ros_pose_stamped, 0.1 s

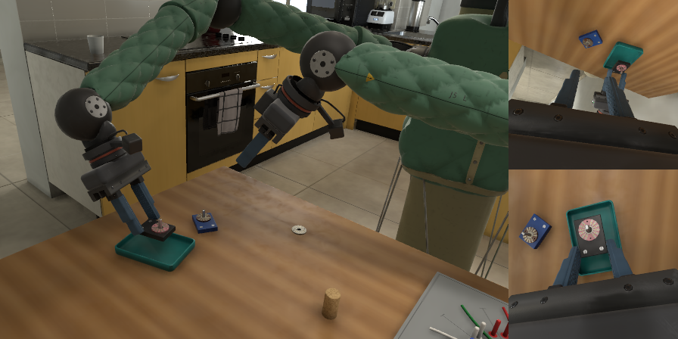R 909 -413 55, -10 51 -86, 98 21 0, 40. L 776 -286 178, 16 -53 -83, 97 26 1, 40. Camera 1317 59 455, -77 -47 -43, -55 83 6
right_pose: {position: {x: 0.9094, y: -0.4129, z: 0.0554}, orientation: {x: -0.607, y: -0.748, z: -0.170, w: 0.207}}
right_gripper: {position: 0.0396}
left_pose: {position: {x: 0.7755, y: -0.2859, z: 0.1776}, orientation: {x: 0.583, y: 0.758, z: -0.172, w: 0.235}}
left_gripper: {position: 0.0399}

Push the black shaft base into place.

right_pose: {position: {x: 0.9103, y: -0.4124, z: 0.0504}, orientation: {x: -0.607, y: -0.748, z: -0.170, w: 0.208}}
right_gripper: {position: 0.0302}
left_pose: {position: {x: 0.7756, y: -0.2857, z: 0.1775}, orientation: {x: 0.583, y: 0.758, z: -0.171, w: 0.236}}
